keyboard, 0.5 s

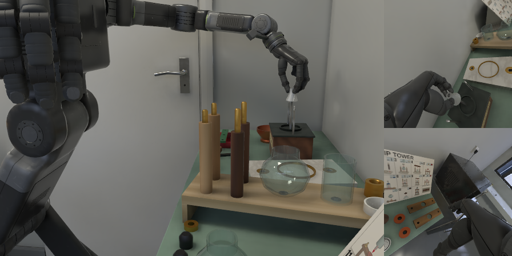R -111 28 279, 0 100 0, 36 0 -93, 96, tips 15 -12 123, 21 106 124, 4 106 125, -13 107 122, -28 104 102. L 304 158 1007, 3 100 -5, -72 6 69, 9, tips 16 -36 123, 24 -60 125, 6 -59 125, -10 -43 56, -22 -42 51. Base. Camera 377, -1 26 96, 100 3 0

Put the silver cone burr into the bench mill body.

L> d1 f38 w1 k9 e1 j9 x9 thumb -1 2 1
